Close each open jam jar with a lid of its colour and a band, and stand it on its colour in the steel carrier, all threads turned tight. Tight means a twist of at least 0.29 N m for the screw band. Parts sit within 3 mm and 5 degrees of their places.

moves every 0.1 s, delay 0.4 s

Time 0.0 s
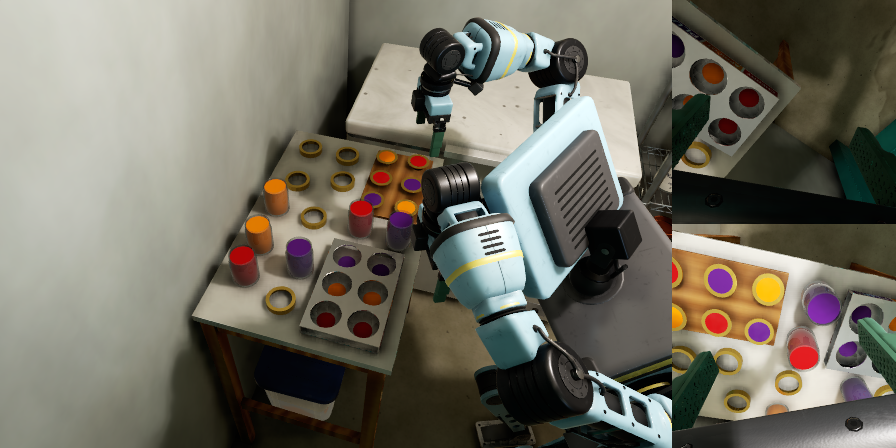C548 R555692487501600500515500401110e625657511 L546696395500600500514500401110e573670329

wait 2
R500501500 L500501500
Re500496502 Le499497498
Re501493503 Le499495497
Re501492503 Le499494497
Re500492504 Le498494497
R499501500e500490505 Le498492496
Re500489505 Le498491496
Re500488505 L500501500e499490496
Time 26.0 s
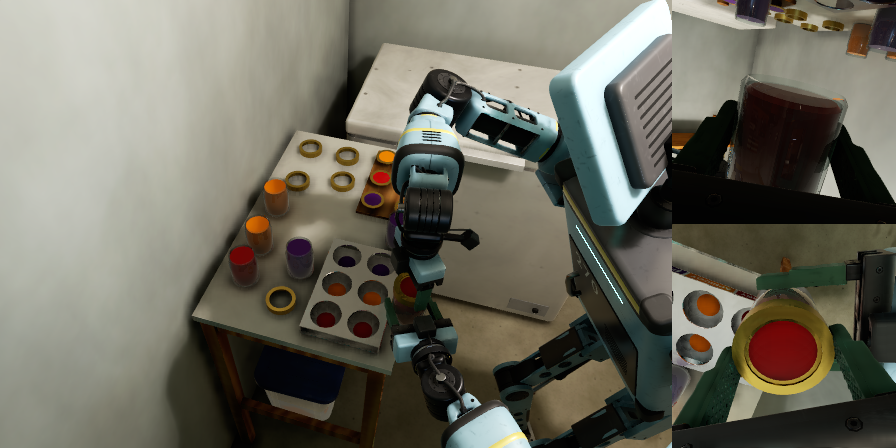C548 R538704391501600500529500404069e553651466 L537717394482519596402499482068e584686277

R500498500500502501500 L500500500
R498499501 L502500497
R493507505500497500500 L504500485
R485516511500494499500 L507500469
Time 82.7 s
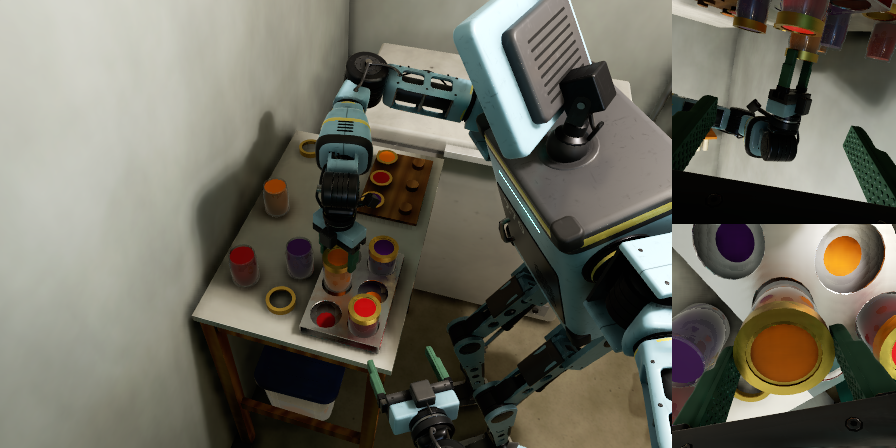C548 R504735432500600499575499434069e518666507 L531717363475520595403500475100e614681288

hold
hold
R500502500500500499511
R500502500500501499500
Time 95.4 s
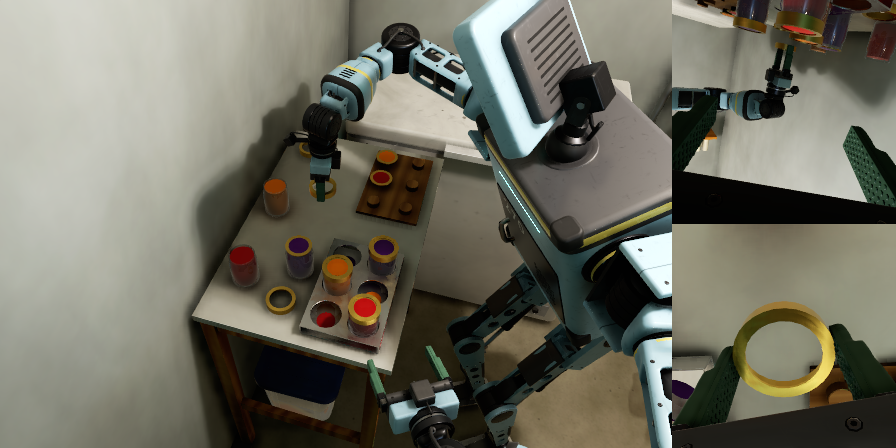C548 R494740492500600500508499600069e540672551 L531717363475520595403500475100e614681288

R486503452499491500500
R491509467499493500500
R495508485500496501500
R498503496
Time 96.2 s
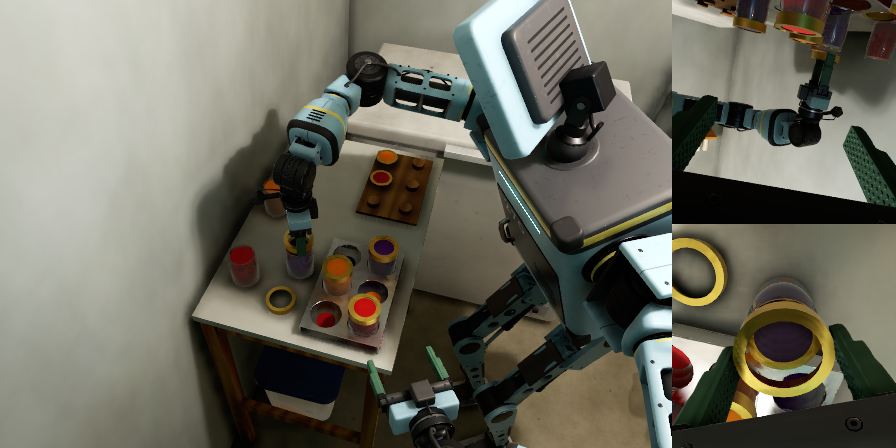C548 R481738449500600500480500598069e519670514 L531717363475520595403500475100e614681288

R500508501
R500505500
R500505500
R500505500
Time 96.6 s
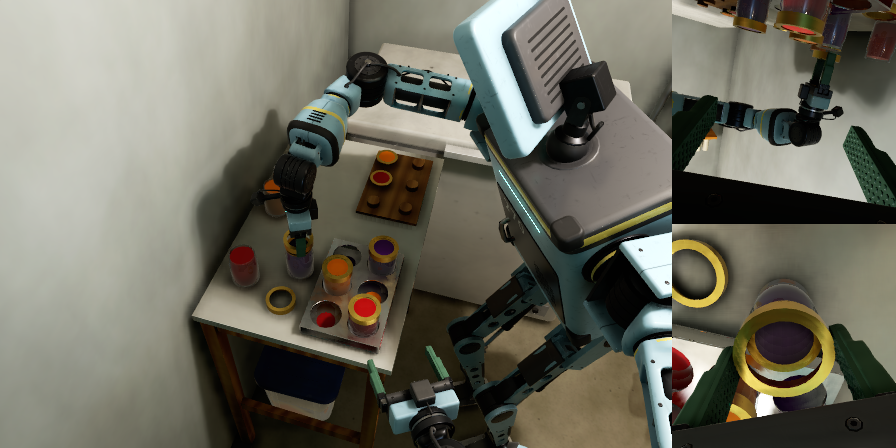C548 R481738449500600500480500598069e519670514 L531717363475520595403500475100e614681288

R500503500
hold
hold
R500503500500511500500
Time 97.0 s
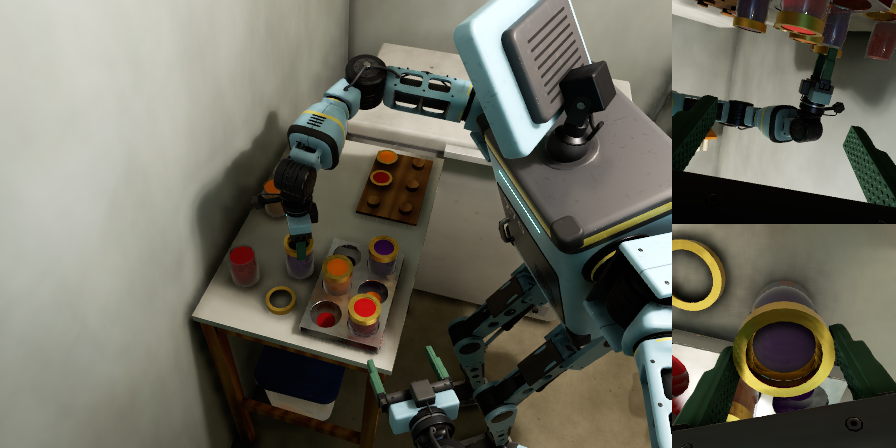C548 R481741449500600500480500598069e519672514 L531717363475520595403500475100e614681288

R500505500499524500500e500499500
R500504500499538500500e500497499
R501502500499550500500e500499500
R501502500499556500500
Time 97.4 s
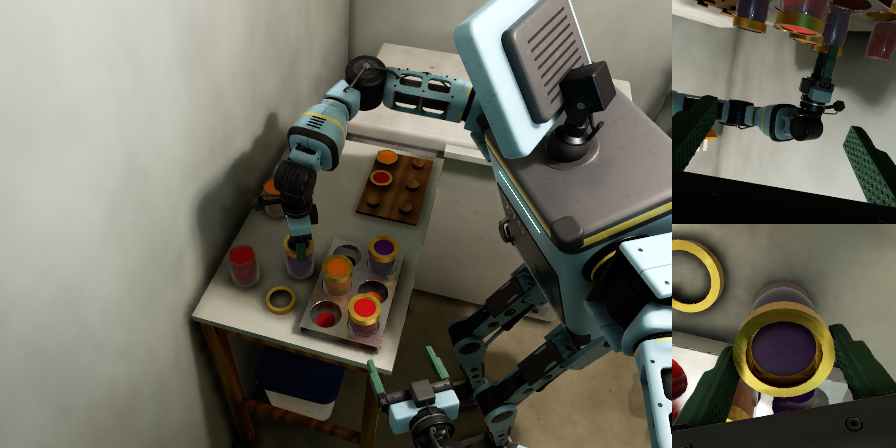C548 R481742449500600500480500598069e519672514 L531717363475520595403500475100e614681288

R500502500499556500500e500499500
R500502500499556500500
R500502500499557500500e500496499
R500502500499557501500
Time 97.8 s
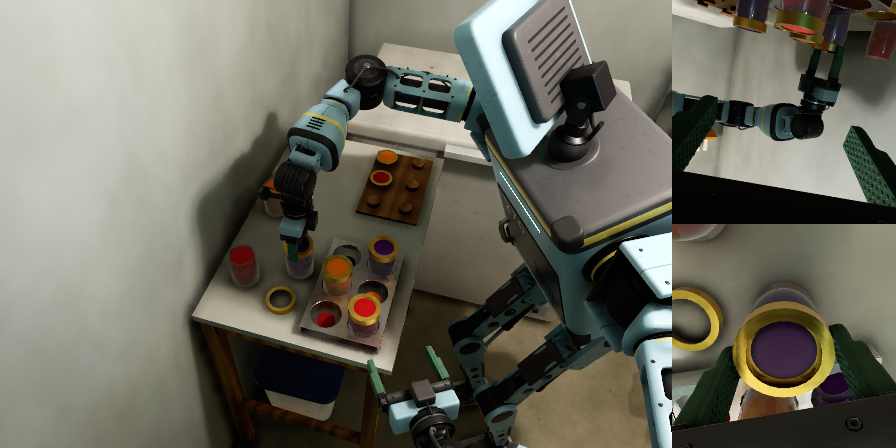C548 R481743449500600500534500594069e519672513 L531717363475520595403500475100e614681288

R500502499499557501500e500495498
R500502499499557501500
R500502500499556501500
R500503500499557501500e500497499
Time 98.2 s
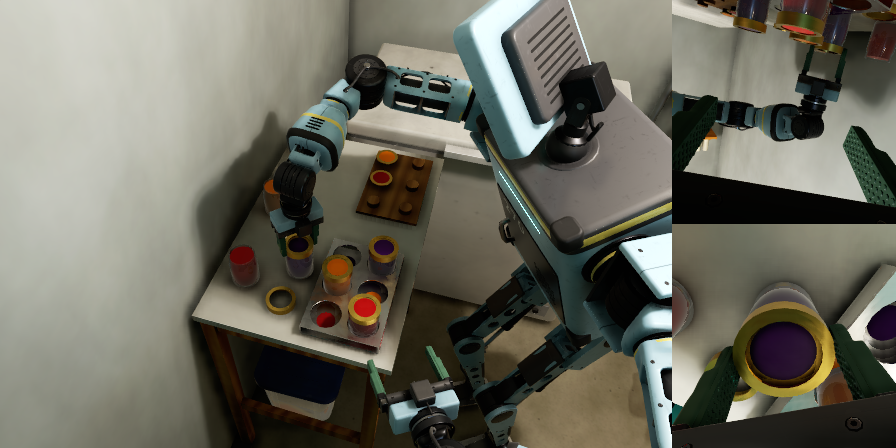C548 R481743449500600500593499537069e519671513 L531717363475520595403500475100e614681288

R500503500499558501500
R500502500500556501500 L500500500
R500502500500557500500e500496498
R500502500499556500500
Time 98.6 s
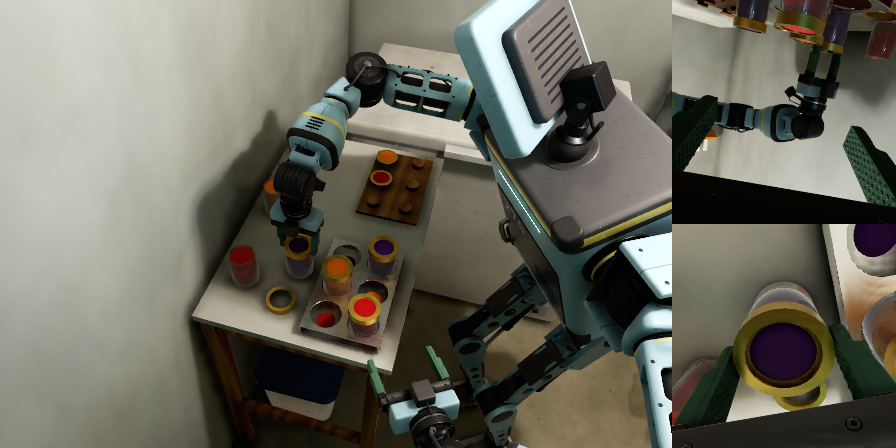C548 R481743449500600500589500455069e519669512 L531717363475520595403500475100e614681288

R500502500499557501500e500495498
R500502500500556501500
R499502499500556501500e500494496
R499502500500557500500
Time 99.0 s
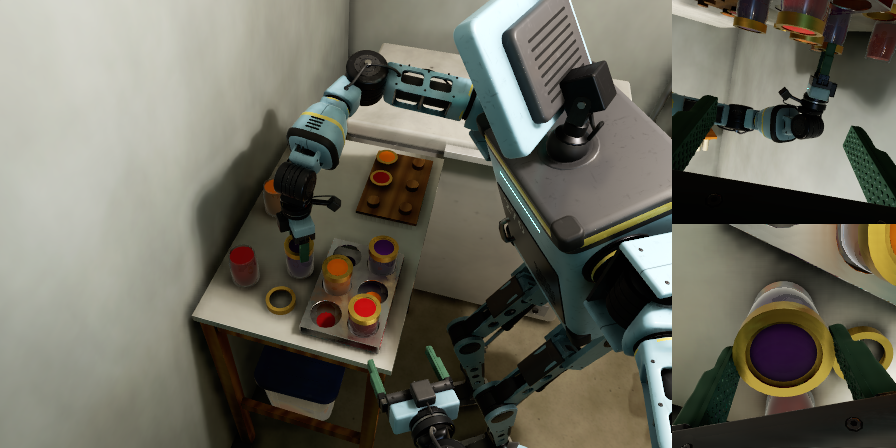C548 R481743449500600500525500403069e519667512 L531717363475520595403500475100e614681288

R500502499499556501500e500495497
R499501500499556501500
R499501500500553500500e501492496
R499501500500532501500
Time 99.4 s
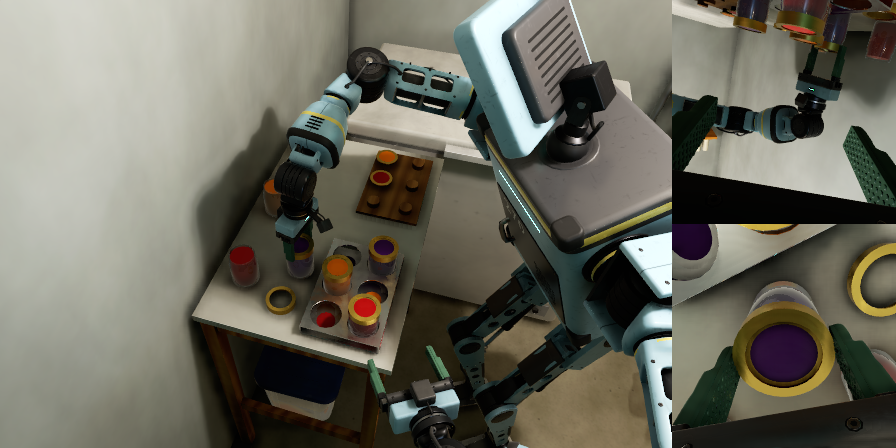C548 R481744449500600500443500418069e519665511 L531717363475520595403500475100e614681288

R500500500500512501500
hold
hold
R499484500
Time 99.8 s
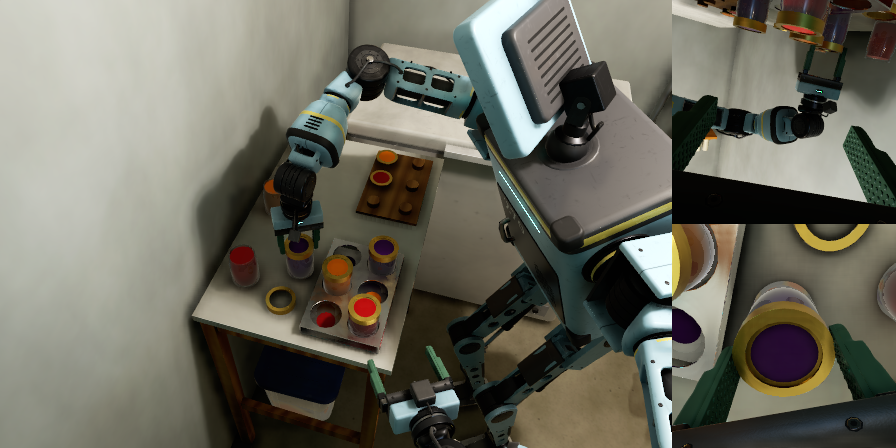C548 R481744449500600500401500486069e519663510 L531717363475520595403500475100e614681288

R499469500500496501500
R500462499500480500500
R502466499501463499500
R502470498500452500500e503491503
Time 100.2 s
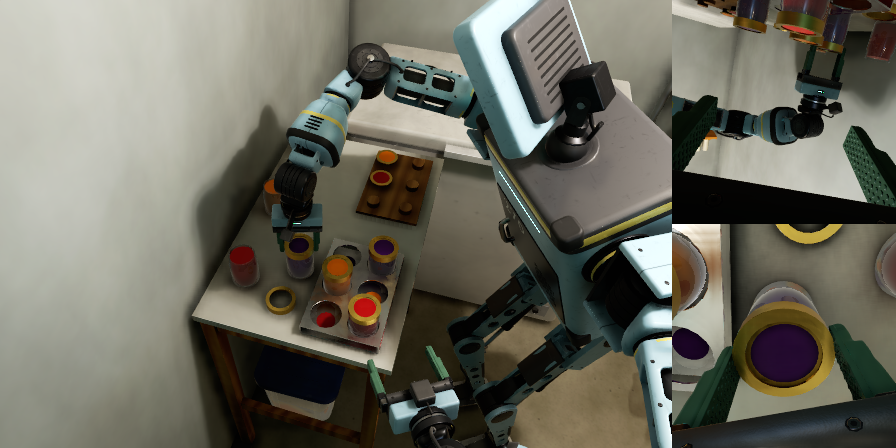C548 R481744449500600500400500497069e519662509 L531717363475520595403500475100e614681288

R503474496500447500500e502494502
R506477495501444500500e502494501
R507477494501444500500e501496500
R508477492500444500500e501495499
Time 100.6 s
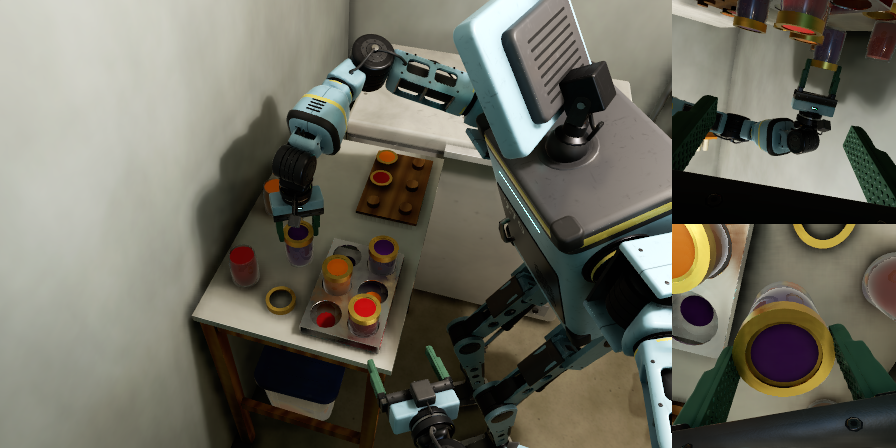C548 R482730449500600500405500468069e521658512 L531717363475520595403500475100e614681288

R511481492501445499500e500498498
R513481490501444499500e500498497
R513483488500445500500e500498497 L499500502
R514485487500445500500e500497496 L495500515
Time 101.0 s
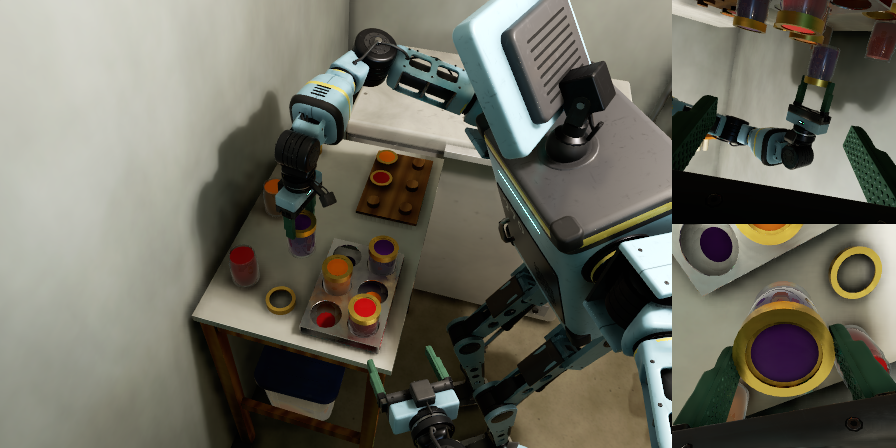C548 R484720447499600500459500409069e522655512 L531717363475520595403500475100e614681288

R516486487501445500500e499498494 L490499530500499500500
R516488487501445500500e499499494 L486500543
R517490486501444499500e499499493 L483501551500498500500
R517491486501445499500e498501492 L483500554
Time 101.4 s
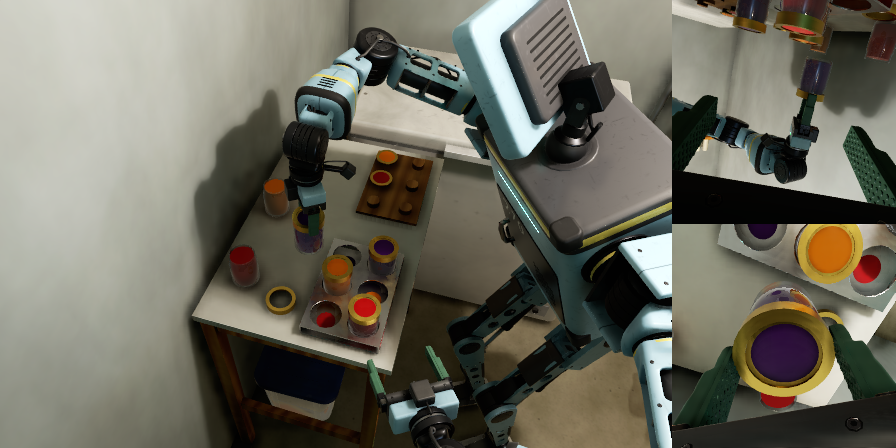C548 R489712443500600500541500409069e522654512 L531717364475520595403500475100e614682288

R517491485500445500500e498501492 L483498555500498500500
R518494485500445500500e497504491 L482500556
R519496485500445500500e497504490 L482501555500498500500
R519495484500444500500e498501490 L482499555
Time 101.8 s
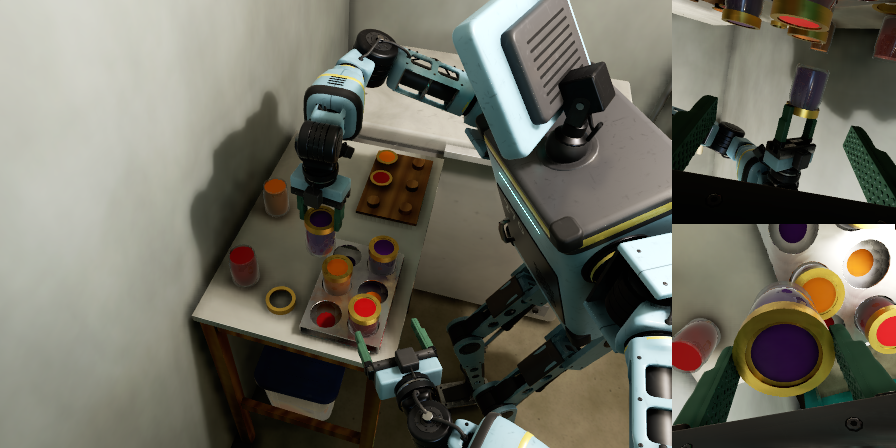C548 R496708437500600500595500469069e521654509 L525718381474520594404500473100e602683291

R518496485501446500500e497504488 L484500553
R518497485501446500500e497504488 L486500546500499500500
R517500486500450500500e497505489 L489500535
R510497491499469500500e499501494 L494498518
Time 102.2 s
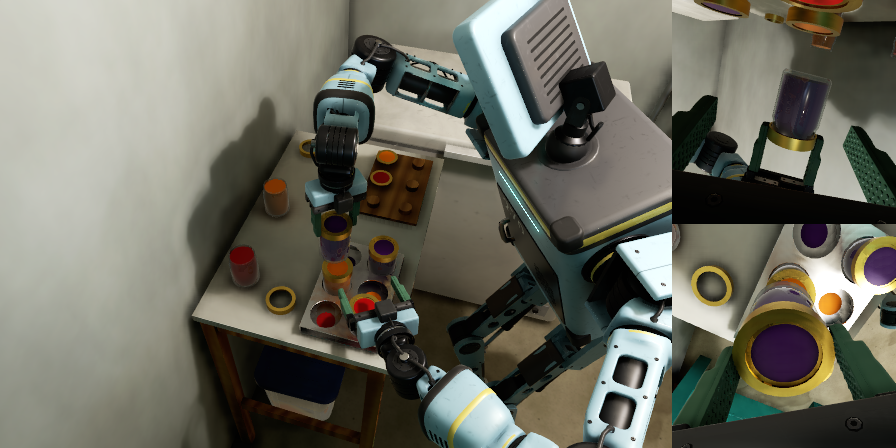C548 R504705430500600500587500550069e520655505 L517717405472520594404500471100e584685300

L499501505
R501498500500499500500
R500499500
L500500500
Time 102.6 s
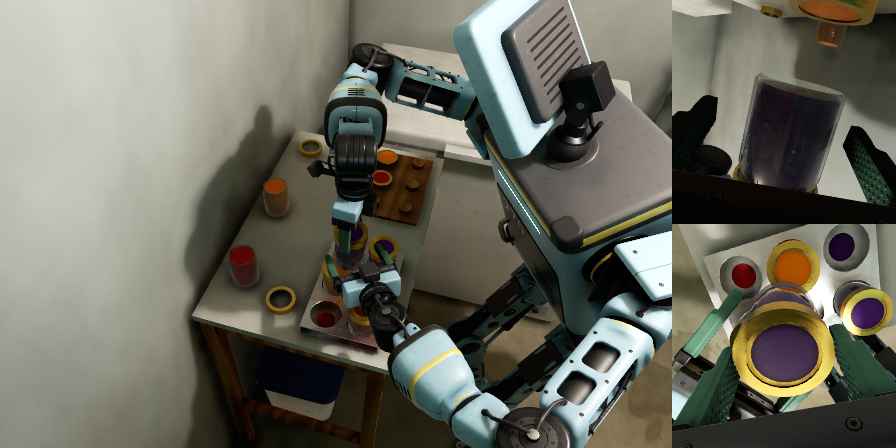C548 R511704424500600500525500597069e519657500 L511717425471520594404500470100e569687312

L500500500500500500464
hold
R500498500500501500500
hold
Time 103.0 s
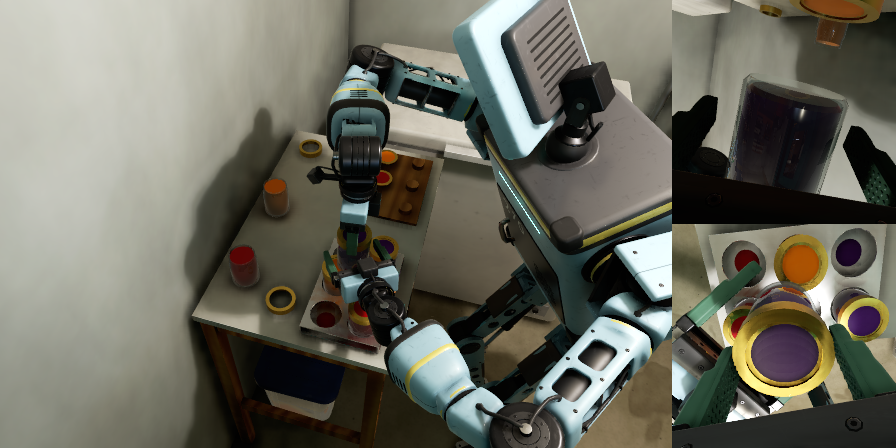C548 R512704423500600500516500599069e519657499 L510717426471520593405500470100e568687313

hold
hold
R500499500500504500500
R500499500500520500500 L501500500500500500496
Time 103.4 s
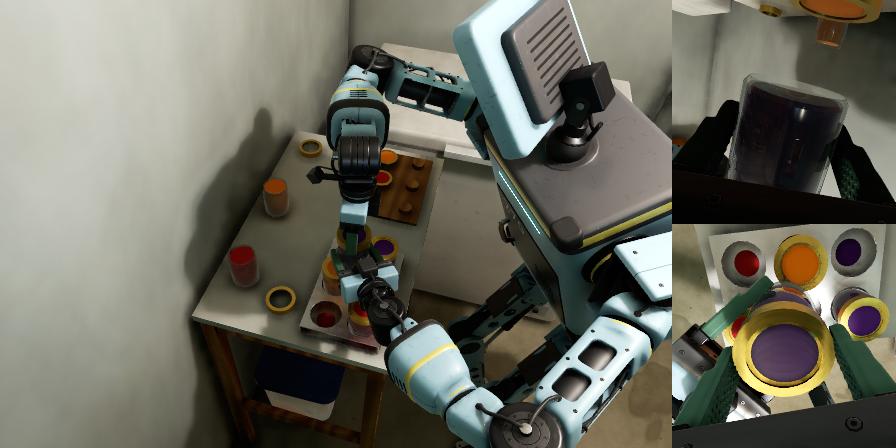C548 R512704423500600500516500599069e519657499 L510717426471520593405500470067e568687313

R500499500500538500500
R500499500500547500500e503490500
R500499500500549501500
R500498500500549501500
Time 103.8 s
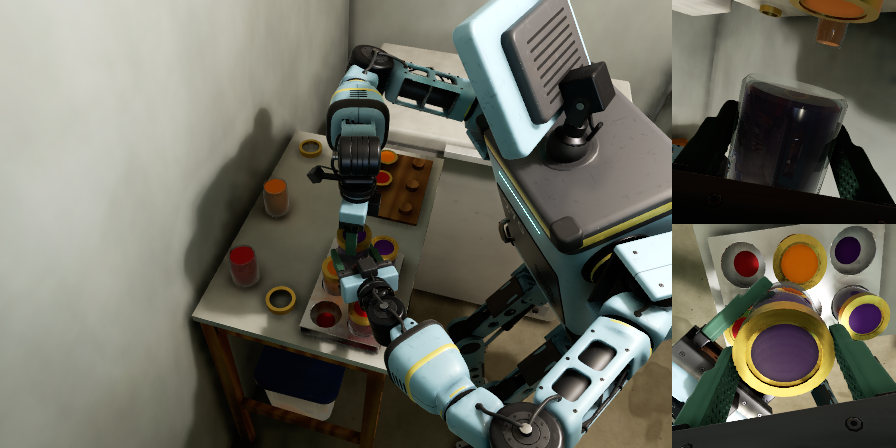C548 R512704423500600500522500598069e519657499 L510717426471520594405500470067e568687313

R500500500500549500500e503491500
R499499500500549500500
R500499500500550500500e504489500
R500499500500550501500
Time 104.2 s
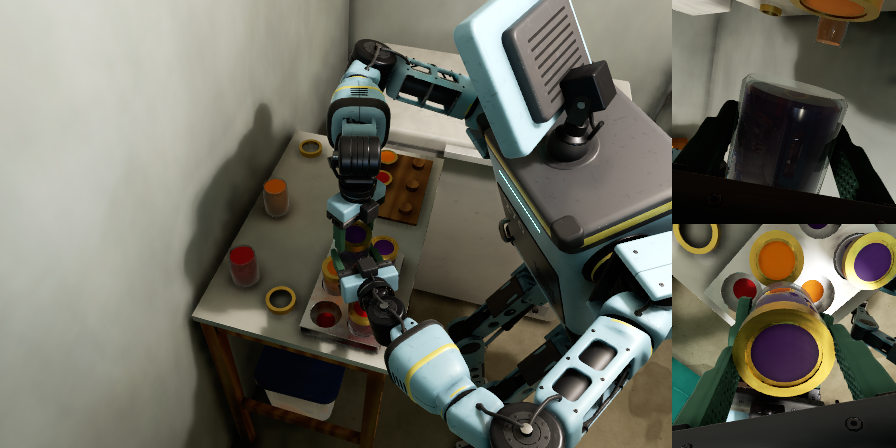C548 R512704423500600500580500561069e520654499 L510717426471520594405500470067e568687313

R500499500500549501500
R500498500500549500500e504490500
R500499500500550500500
R499499500500549500500e505488498
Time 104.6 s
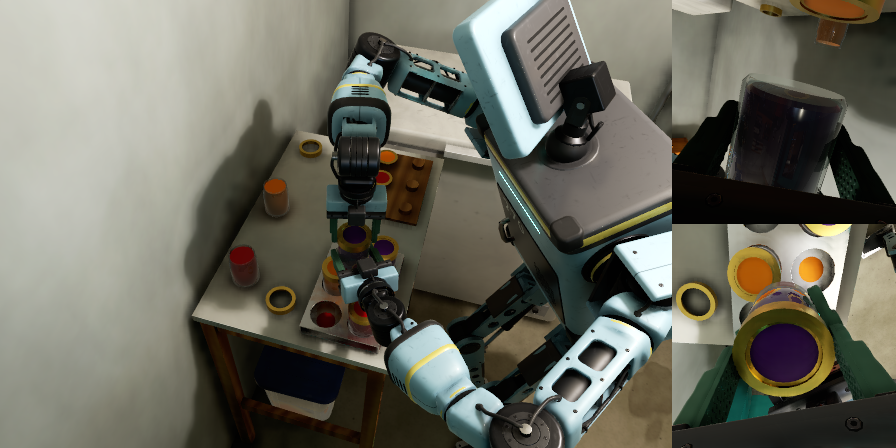C548 R512704423501600500600499490069e521650499 L510717426471520594405500470067e568687313

R499499500500550501500
R500498500499547500500e506487500
R500498500499540500500
R500498500499526500500
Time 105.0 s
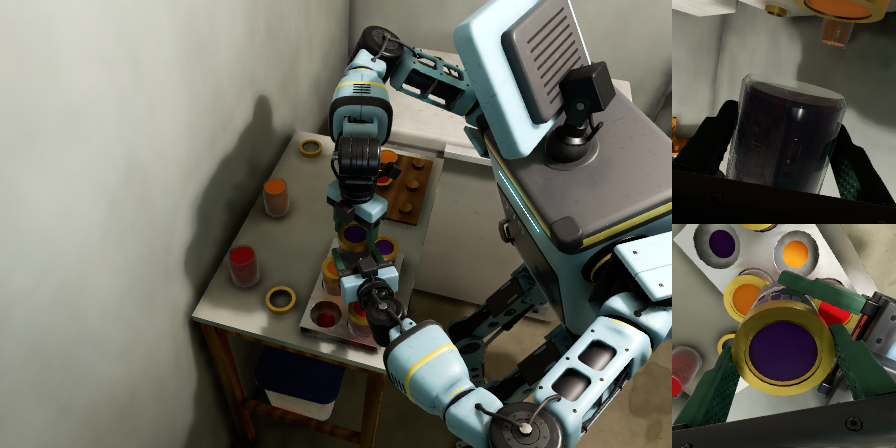C548 R512705423500600500569500428069e523647499 L511717426474520594404500473068e568687313

R500499500
R499499501500505500500
hold
R500499500501504500500
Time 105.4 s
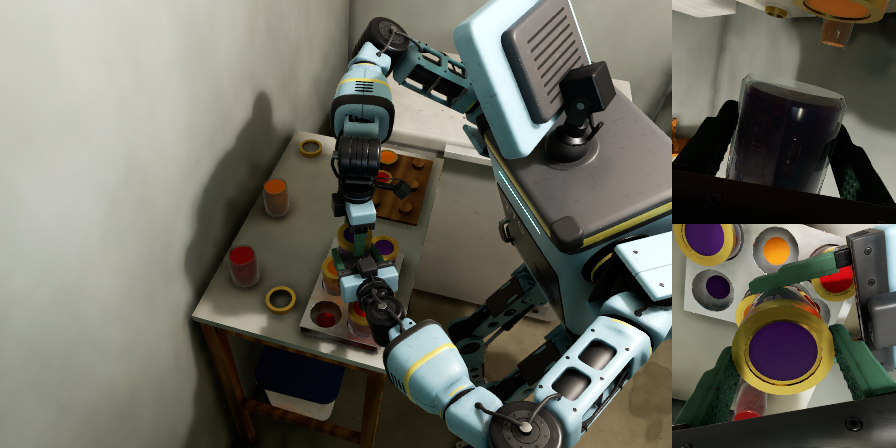C548 R512704423500600500517500401069e525642498 L511717426473520594404500473068e568687313

hold
hold
R500498500500503500500
hold
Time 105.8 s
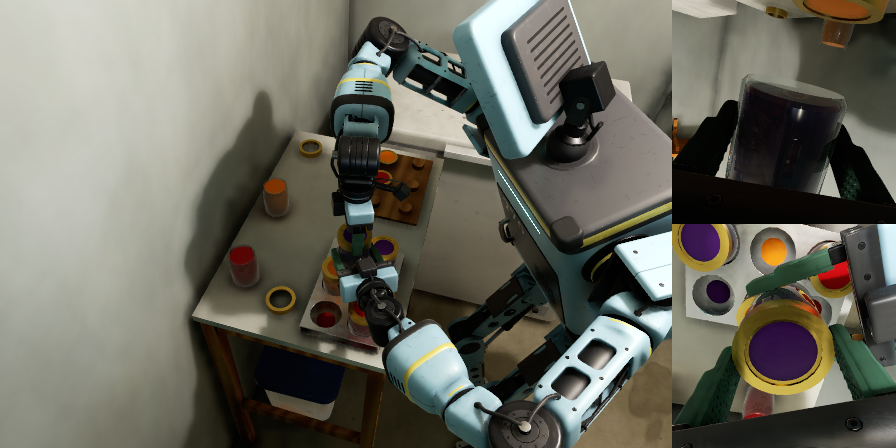C548 R512704423500600500514500401069e525642498 L511717426473520594404500473068e568687314

L499500499
L499500499
hold
L499500499500497500490
R501499501500504500500
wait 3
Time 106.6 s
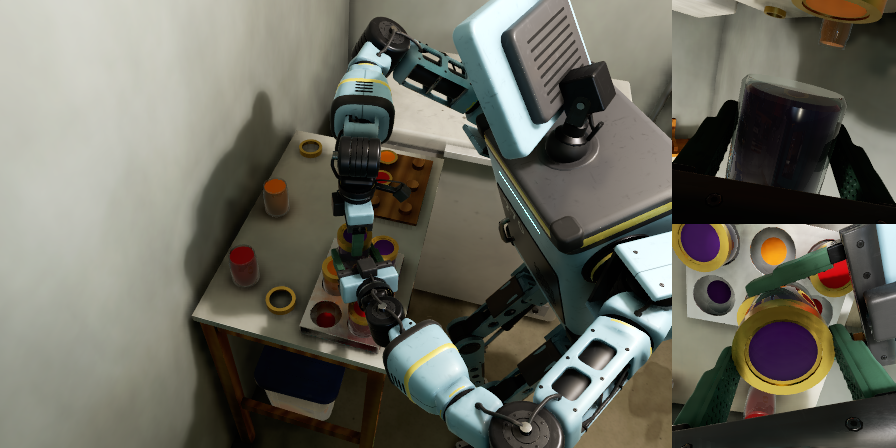C548 R512704423500600500513500401069e525641498 L511717426473520594404500472067e568687313

hold
R500498501500511500500
R500498501500525500500
R499499501500537500500e505490498
R499499501500542500500
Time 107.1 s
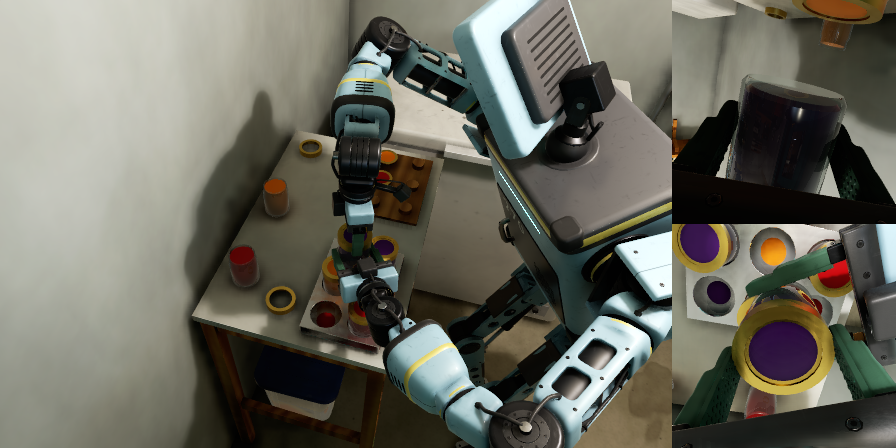C548 R512704423500600500512500401069e525641498 L511717426473520594404500473067e568686313

R501499501500539500500
R501499501500533500500e505491498
R500499501500525500500
hold
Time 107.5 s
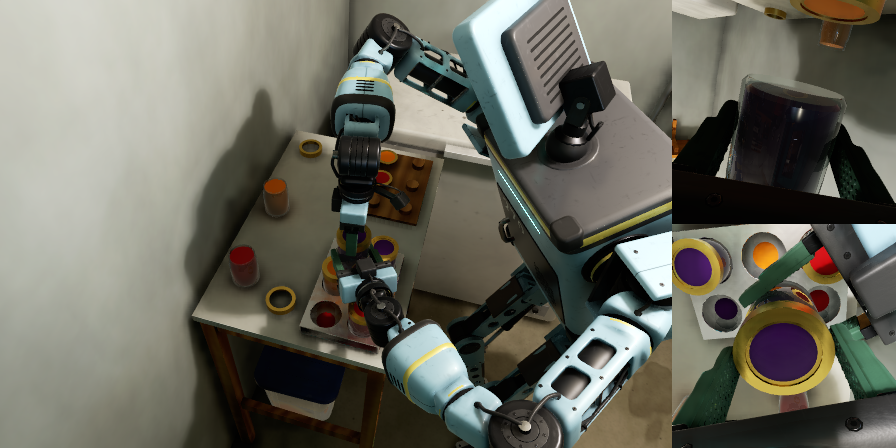C548 R512704423500600500478500403071e526640498 L510718426473520594404500472067e568686314

R500500500500505500500 L499498499501498500500
hold
hold
R500500501500519500500e504493497
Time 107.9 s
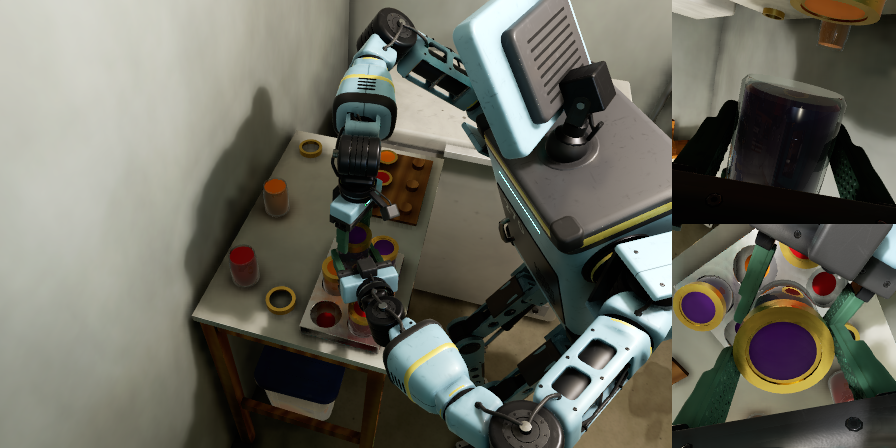C548 R512704424500600500442500418070e528636497 L511718426473521594404500472067e568686313

R500500501500536500500
R501500500500544500500
R501500500499544500500e507489496
R501500500499539500500 L500499500
